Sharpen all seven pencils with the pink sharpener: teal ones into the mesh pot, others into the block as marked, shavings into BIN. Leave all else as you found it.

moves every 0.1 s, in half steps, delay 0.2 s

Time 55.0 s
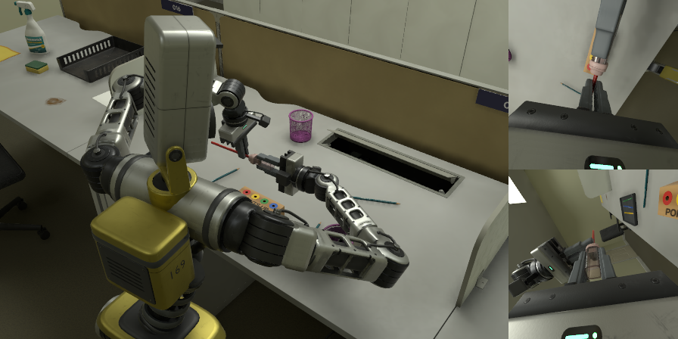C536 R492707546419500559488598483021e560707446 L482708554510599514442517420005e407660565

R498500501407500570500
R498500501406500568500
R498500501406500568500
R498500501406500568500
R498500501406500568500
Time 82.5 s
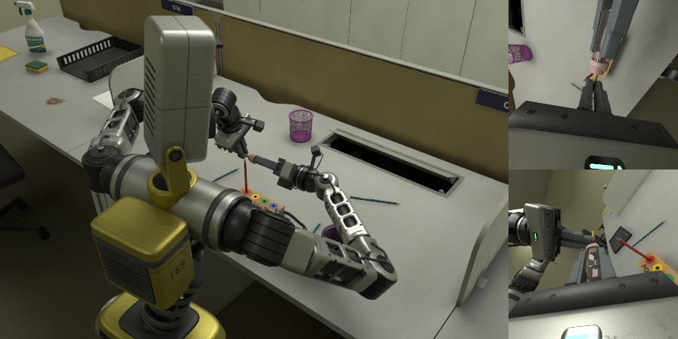C536 R492707546419500559536578551021e554715445 L481707554520594528445534424005e405671565

R498500501407502570500
R498502501407502570500
R500502503406500568500
R500502503406500568500
R498500501406500568500
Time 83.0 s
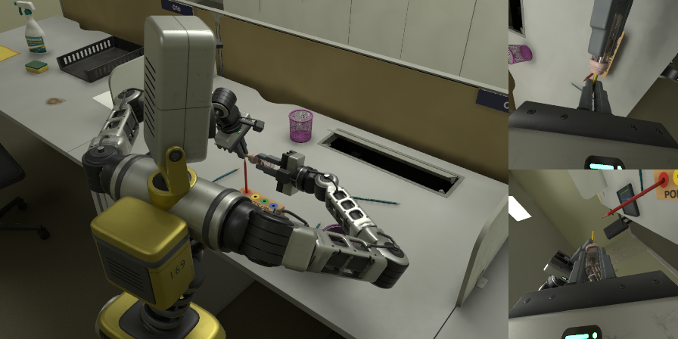C536 R492707546419500559476592468021e559707446 L481708554520594528445534424005e405671565

R498500501406500568500
R498500501406502568500
R498502501408502567500
R498502501408500567500
R498500501410500566500
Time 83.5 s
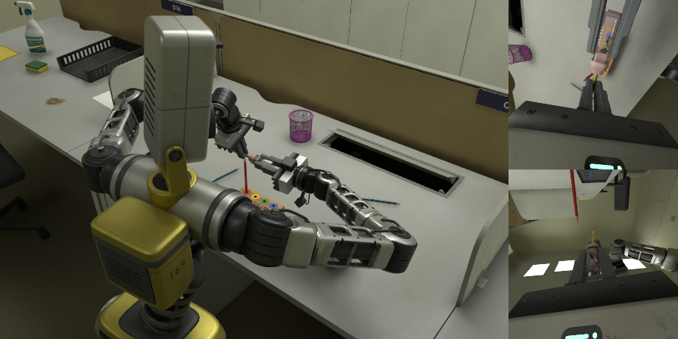C536 R492707546419500559441509420021e564698448 L481708554520594528445534424005e405671565

R498500501426500555500
R498500501450502537500
R503500500500502500500
R506502498548500464500
R506502498575500443500
